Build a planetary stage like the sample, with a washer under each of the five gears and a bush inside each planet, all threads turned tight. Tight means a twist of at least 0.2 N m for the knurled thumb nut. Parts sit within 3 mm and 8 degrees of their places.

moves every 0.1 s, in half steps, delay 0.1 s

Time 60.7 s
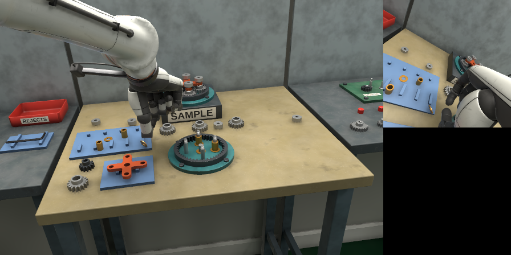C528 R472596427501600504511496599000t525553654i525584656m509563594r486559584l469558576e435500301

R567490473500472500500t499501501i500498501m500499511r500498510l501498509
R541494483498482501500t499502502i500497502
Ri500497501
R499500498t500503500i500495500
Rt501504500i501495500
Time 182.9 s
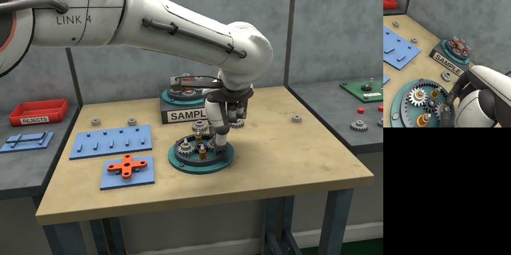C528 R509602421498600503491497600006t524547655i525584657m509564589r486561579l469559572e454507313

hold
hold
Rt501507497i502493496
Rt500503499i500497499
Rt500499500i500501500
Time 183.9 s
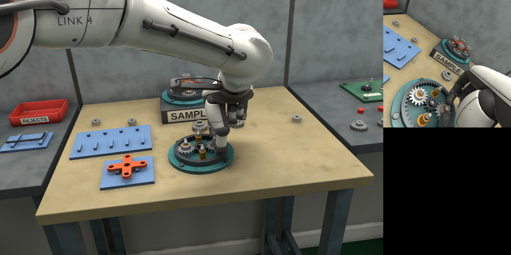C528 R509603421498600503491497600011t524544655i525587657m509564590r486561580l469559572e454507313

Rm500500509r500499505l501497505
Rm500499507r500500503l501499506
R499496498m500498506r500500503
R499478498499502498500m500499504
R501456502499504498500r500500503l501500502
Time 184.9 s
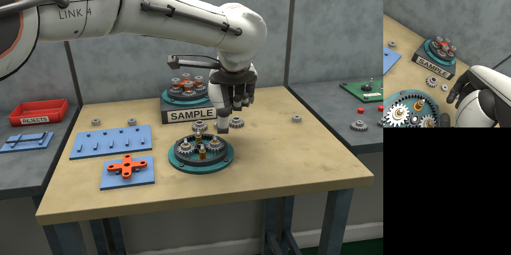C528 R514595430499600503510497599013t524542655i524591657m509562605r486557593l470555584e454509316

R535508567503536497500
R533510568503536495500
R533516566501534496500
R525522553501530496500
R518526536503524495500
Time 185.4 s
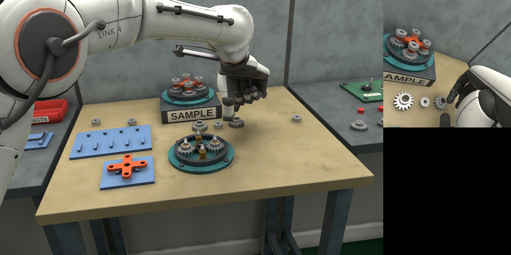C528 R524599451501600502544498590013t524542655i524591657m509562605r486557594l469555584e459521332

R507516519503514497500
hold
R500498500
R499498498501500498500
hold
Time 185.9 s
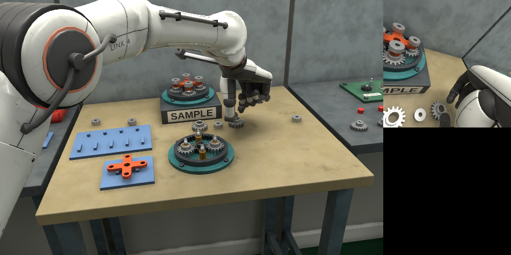C528 R526602454502600503552496585013t524542655i524591657m509562605r486557594l469555584e459522334

R498498499
hold
R496500501
R495504504
R495506505
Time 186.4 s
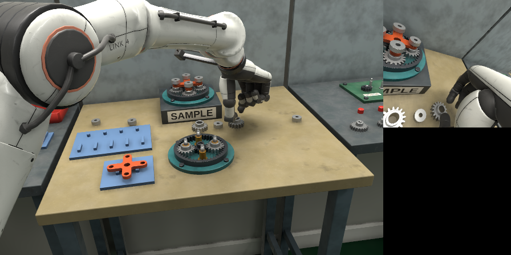C528 R526602455503600504552496585013t524542655i524591657m509562605r486557594l469555584e459522334

R497508503
R498508501
R498508499
R498506499
R499504498
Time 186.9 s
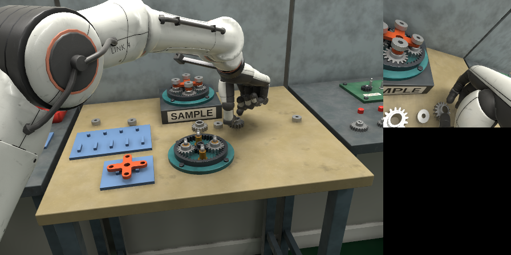C528 R525605456503600503552496585013t524542655i524591657m509562605r486557594l469555584e459523335

R499502498
hold
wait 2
Rt500505500i501494500
hold
Ri501494500
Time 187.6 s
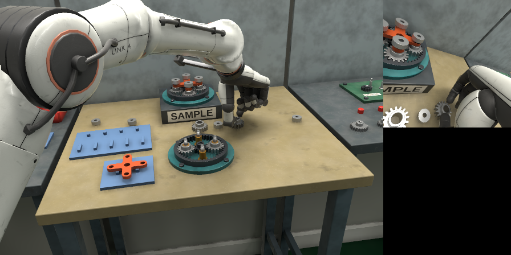C528 R525606456503600504552496585009t524545655i525588657m509562605r486557594l469555584e459523335

Rt500503500
Rt500499499i500498499
Rt501502498i501495497m500500498r500500498l501501498
Rt501505497i501492496m500500495r500500496l501501496
Ri501493497r500500496
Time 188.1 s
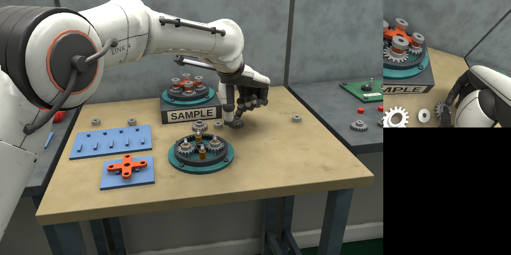C528 R526606456503600504552496585005t524546654i526584657m509562604r486557593l470555584e459523335

R496486495500502500500t500508497i501492497m500500495r500500496l501501496
R495464489500506500500i502491496m500500496r500500496l501501497
R484446471500514500500t501510496i502490496m500500496r500500496l501501497
R467444441500524500500m500500496r499501496l500501497
R454454415500530500500m500500496r499501496l500501497
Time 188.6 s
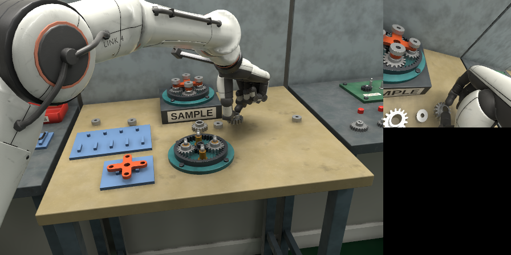C528 R523598451502600504559496581005t524546655i526584657m509562596r486557586l470557578e454516329

R449462404500532500500m500500496r500501496l500501497
R447470405498532501500m500501496r500501496l500501497
R447472405498532501500
R446476403496532501500
R448480400496532501500m500501498r499502499l500501499
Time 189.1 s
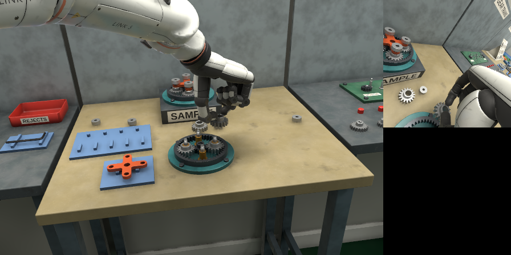C528 R511590429503600505578494562006t524546655i526583658m509563591r486559581l469559573e441503311

R456496417496526501500
R470518444497520503500
R484526471497512503500
R494516487496506501500
hold
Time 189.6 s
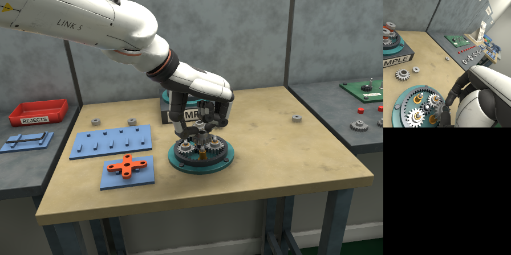C528 R501591411503600505590495543006t525546655i526583658m509564589r485560580l469560572e433499297

hold
hold
R500500500
R500502500500504500500
R498504501502506499500
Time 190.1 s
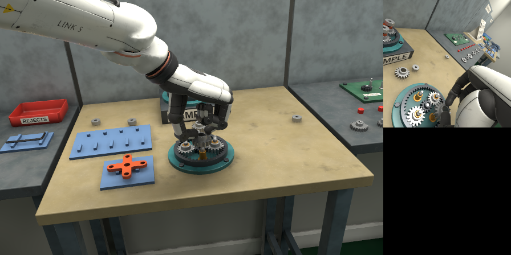C528 R501592410503600504591496542006t525546655i526583658m509564589r485560580l469560572e434499298

R498506501
R499510498500502500500
R499510498
R499510498
R499508498
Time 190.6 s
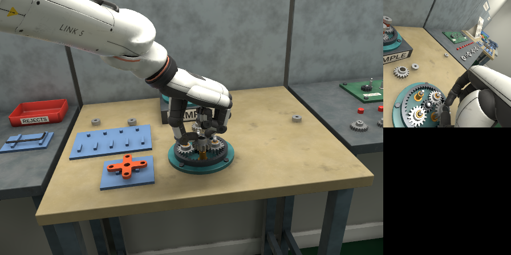C528 R501594411503600504592495540006t525546655i526583658m509564589r485560580l469560572e434499299

R499508498
R499510498
R499510498
R499510498
R499510498
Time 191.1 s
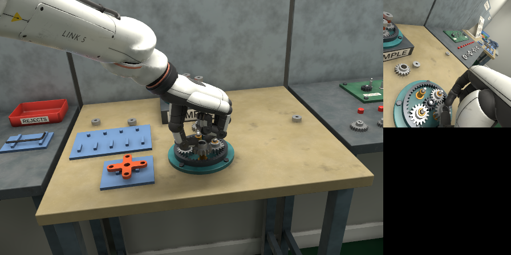C528 R501597411504600504592495540006t525546655i526583657m509564589r485560580l469560572e434499300

R499510498
R499508498
R499508498
R499510498
R499510498
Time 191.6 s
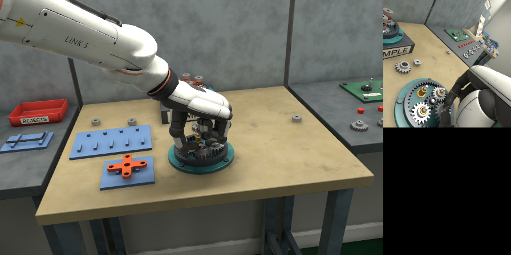C528 R501601411503600504592495540006t524546655i526583658m509564589r485560580l469560572e435500301

R499508498
R499504498
R499502498
hold
hold
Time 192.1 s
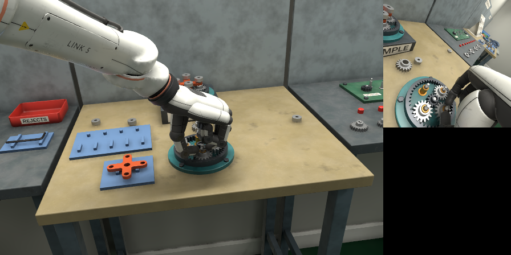C528 R501603410503600504592495540006t525546655i526583657m509564589r485560580l469560572e435500302

Rt501505498i501495497
Rt500499500i500499500
Ri500501500
Rt500498500i500502500
Rt500497500i500503500
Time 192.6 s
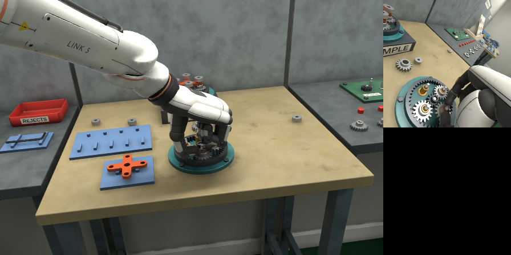C528 R501603410503600504592495540007t525546655i526584657m509564589r485560580l469560572e435500302

Rt500495500i499507500m500499504r500499502l500499502
Rt500497500m500498509r500498506l501497507
Rt500499500i499504499m500498512r500499505l500498505
Rt500501500m500499510r500498509l501498507
Rm499500507l501498505
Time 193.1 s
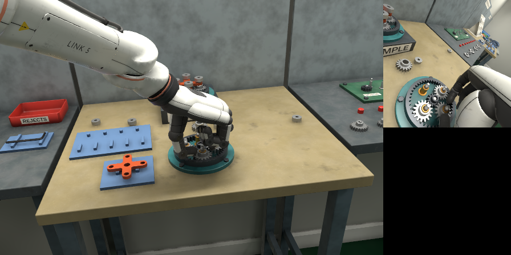C528 R501603410503600504592495540013t524542655i525591657m509561601r486558587l469557579e435500302

R498488501m499501504r500499507
R499470502r500500503l501500502
R499460519m500500502r500500502l501500502
R497462551i500499500m500500501
R497476578498500501500
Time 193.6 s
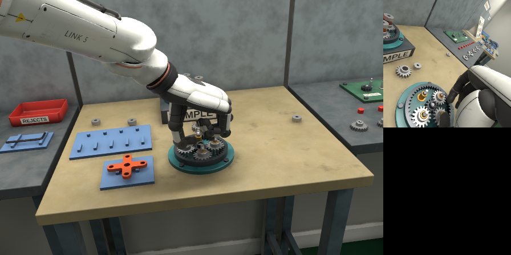C528 R501596414504600504592495540013t524542655i525591657m509561605r486557593l470556584e435500302

R497490588
R496500590498498501500
R496502592
R496508590
R496516584501500498500
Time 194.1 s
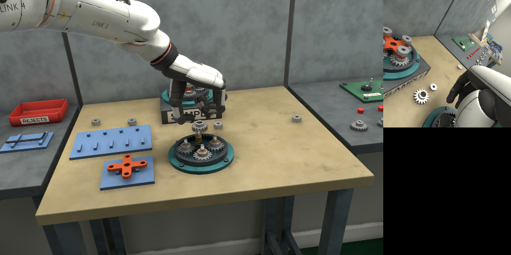C528 R500595439503600502591497540013t524542655i525591657m509561605r486557594l470555584e439507321

R497526563
R497532536502500499500
R501524512
R501512502
hold
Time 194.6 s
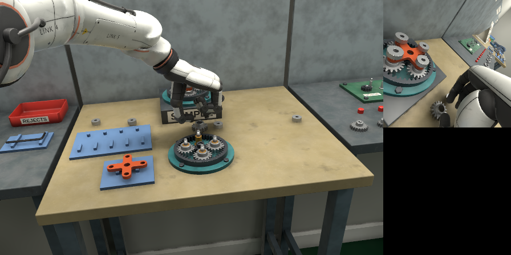C528 R499602451503600501591497540013t524542655i525591657m509561605r486557594l470555584e442517335

hold
hold
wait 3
R501498498
hold
hold
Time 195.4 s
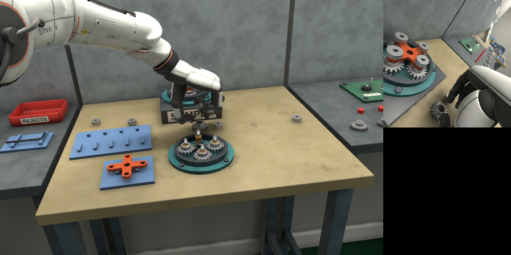C528 R499602451503600502591496540013t524542655i525591657m509561605r486557594l470555584e442516334

hold
R500498500
R499502504
R500506506
R500508506
R501508502
R500508500
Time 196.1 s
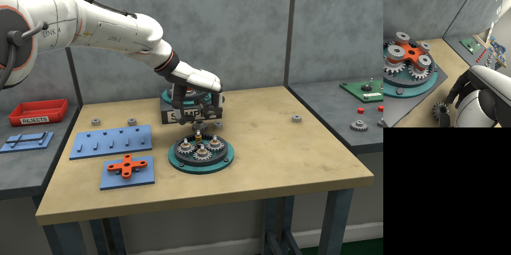C528 R500604452503600502591496540013t524542655i525591657m509561605r486557594l470555584e442518336

R499506498
R499504498
R499502498
hold
hold
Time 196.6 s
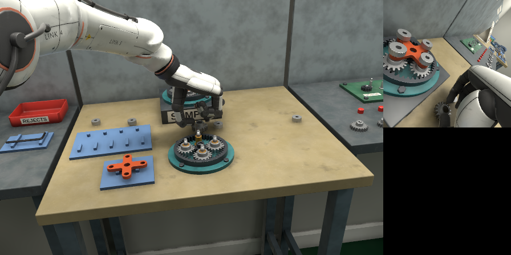C528 R500606452503600502591496540013t524542655i525591657m509561605r486557594l470555584e442518336

Rt500501500i500499500
Rt500505500i500495500
hold
Ri501495500
Rt500502500i501494500
Rt500502500
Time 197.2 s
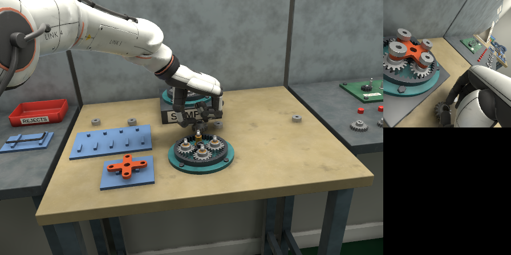C528 R500606452503600502591496540006t525547655i525586657m509561605r486557594l470555584e442518336

Rt500498500i500498500
Rt500501498i500497498r500500499
Rt501505497i501494496m500500496r500501496l500501497
Rt501508496i501491495m500500495r500500496l501500496
Rr500500496l501501496
R500482494500502500500t501510496i502490495m500500495r500500496l501501496
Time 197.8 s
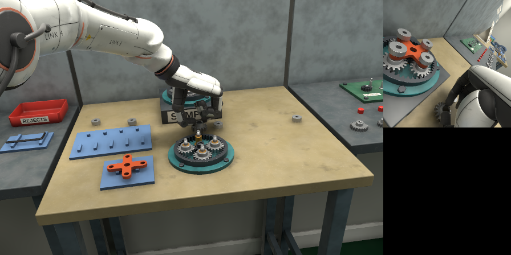C528 R500606452503600502591496540006t525546655i525584657m509562600r486557590l470556581e442518336

R498460486500504500500m500500496r500501496
R498442463502510499500m500500496r500501496l500501497
R498438432502518499500m500500496r500501496l500501497
R497444414502522499500
R496454410500522500500i501491496m500500496r500501496l500501497
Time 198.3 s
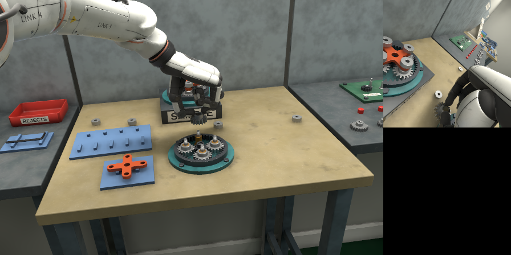C528 R499592440504600504596495529006t525546655i526584657m509562594r486558584l470558576e439510325

R497480422498518501500m500501496l500501497
R500504446498514501500
R499516473m500502498r499502498
hold
hold
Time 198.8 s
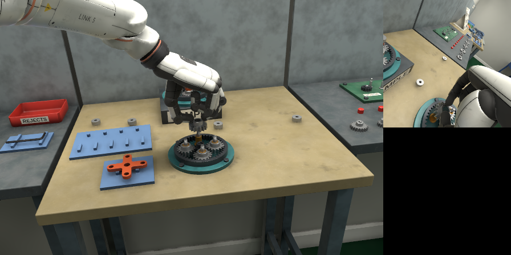C528 R499592428504600504598495519006t525546655i525584657m509563590r486559580l469559573e437505317

hold
R499500498498494501500
R499500498498482501500
R502498499500474500500
R502498499499474498500
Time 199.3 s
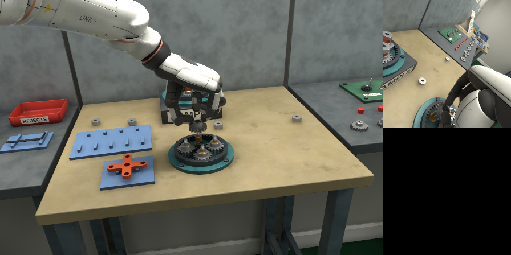C528 R499592428504600502596496527006t525546655i525584657m509564589r486560580l469559573e437505317

R500500500500482500500
R499506498
R499508498
R499508498
R499510498
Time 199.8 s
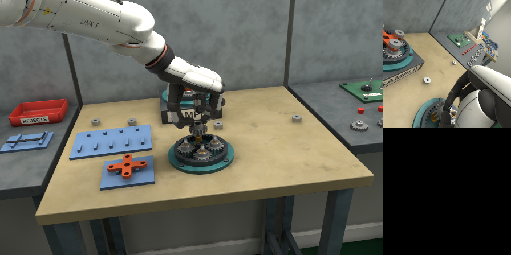C528 R499594428503600502593496538006t525546655i525584657m509564589r486560580l469559573e437504314

R499510498
R499508498
R499508498
R499508498
R499508498
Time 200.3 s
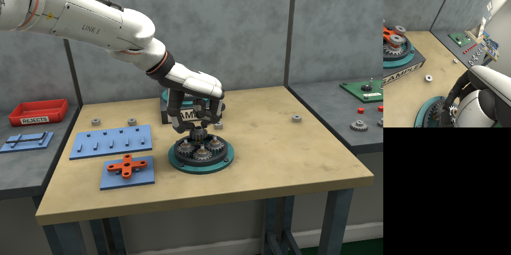C528 R499597428503600502593496537006t525546655i525584657m509564589r486560580l469559573e438504315

R499508498
R499510496
R499508496
R499508498
R499510498
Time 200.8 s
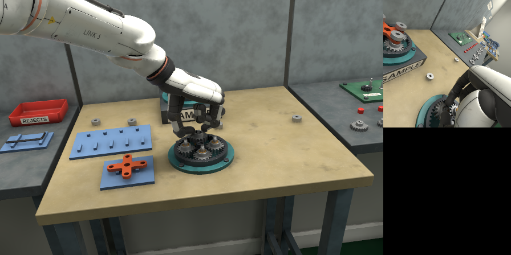C528 R499600428504600502593496537006t525546655i525584657m509564589r486560580l469559573e438505316

R499498498500500500500
hold
hold
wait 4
R499496498
R499494498
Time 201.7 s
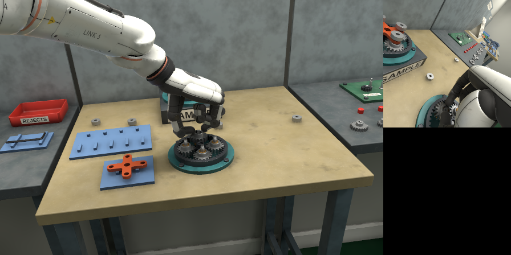C528 R499600428504600502593496537006t525546655i525584657m509564589r486560580l469559573e438505316

R499494498502506499500
R499494498502514499500
R499498498502518499500t500509496i502490495r500501499
R499500498502518499500
R498502499502514499500
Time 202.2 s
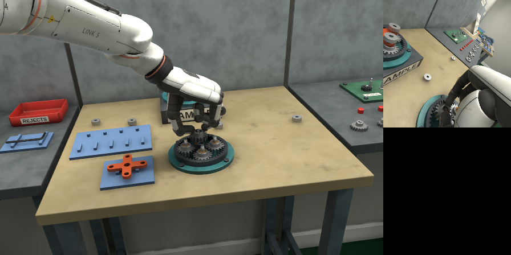C528 R499599428504600503596495529006t525546655i525584657m509564589r486560580l469559573e438505317

R498506499
R499508498
R501510498
R499512498
R499508498
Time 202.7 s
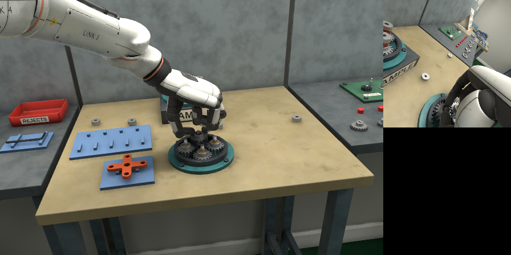C528 R499601428504600504597495523006t524546655i525584657m509564589r486561579l469559572e438506319

R499502498500500500500
R499500498
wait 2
Rt500506498i501494497
Rt500501500i500499500
Rt500499500i500501500
